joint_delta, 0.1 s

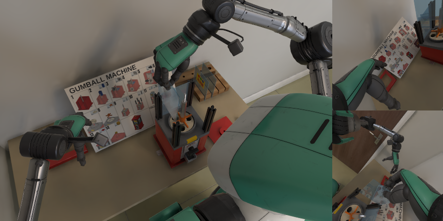R joints 125 34 -77 98 125 -71 -19, 407 39 443, 8 9 -99, -1 100 8, 0, tips 14 39 124, 23 52 125, 6 52 125, -10 43 56, -22 42 51. L joints 120 91 -85 125 97 -74 11, 431 300 316, 0 0 -100, -91 42 0, 96, tips 15 16 121, 21 -108 123, 4 -110 123, -13 -111 119, -28 -108 100. Torso joints 204. Base. Camera 58 255 925, 48 -29 -83, -50 -86 1

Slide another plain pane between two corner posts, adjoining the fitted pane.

R498505500513497505506500t500516494i498492497m499491495r500500500l500500500 Lt500500500i500496497m500500500r500500500l500500500 B500500500
